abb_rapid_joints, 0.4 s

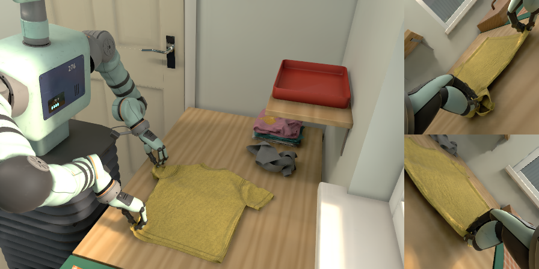R joints 83 54 -115 135 37 -88 143, 369 -141 33, 3 0 -100, 99 14 3, 0, tips 14 37 102, 17 49 105, 4 45 104. L joints 15 30 -49 141 31 -119 93, 325 100 60, 7 -1 -100, -99 10 -7, 0, tips 12 -37 103, 17 -47 104, 3 -46 104. Torso joints 228. Base. Camera 726 -720 723, -25 82 -52, 95 30 2
T_ROB_R: MoveAbsJ [83.1,54.1,-114.6,135.0,37.3,-87.6,143.3], vmax, fine, tool0;
T_ROB_R: g_MoveTo 0.0;
T_ROB_R: Set_thumb [14.0,36.6,102.5];
T_ROB_R: Set_index [17.4,48.6,104.9];
T_ROB_R: Set_middle [3.7,45.3,103.8];
T_ROB_L: MoveAbsJ [14.7,29.7,-49.0,141.5,31.3,-119.0,92.7], vmax, fine, tool0;
T_ROB_L: g_MoveTo 0.0;
T_ROB_L: Set_thumb [12.2,-37.3,102.6];
T_ROB_L: Set_index [17.3,-46.6,104.3];
T_ROB_L: Set_middle [2.9,-45.9,103.9];
Set_torso [228.4];
Set_base [0.0,0.0,0.0];

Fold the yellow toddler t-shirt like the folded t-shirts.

T_ROB_R: MoveAbsJ [89.3,55.4,-113.6,132.5,46.4,-78.2,135.8], vmax, fine, tool0;
T_ROB_R: Set_thumb [15.6,51.8,95.3];
T_ROB_R: Set_index [16.7,35.6,99.7];
T_ROB_R: Set_middle [3.9,41.5,101.9];
T_ROB_L: MoveAbsJ [19.7,21.3,-36.7,139.2,50.1,-134.2,91.6], vmax, fine, tool0;
T_ROB_L: Set_thumb [14.7,-52.7,95.4];
T_ROB_L: Set_index [16.7,-35.7,99.4];
T_ROB_L: Set_middle [3.4,-41.4,101.9];
